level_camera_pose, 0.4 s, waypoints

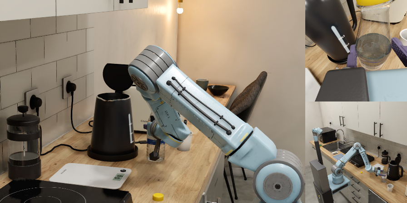R -3 450 1672, -41 17 90, 91 -1 42, 72. Base. Camera 572, 1 21 98, 100 -3 0
R499613668459517590591499542072 B500500500

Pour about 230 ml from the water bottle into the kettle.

R499613668459517590591499542032
